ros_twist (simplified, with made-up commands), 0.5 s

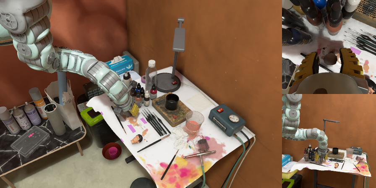R 390 218 723, -13 34 -93, 94 35 0, 52. Camera 859 -178 1406, -50 52 -69, 71 70 0

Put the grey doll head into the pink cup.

twist: {linear: {x: 0.000, y: 0.000, z: 0.000}, angular: {x: 0.00, y: 0.00, z: 0.00}}
gripper: {position: 0.022}
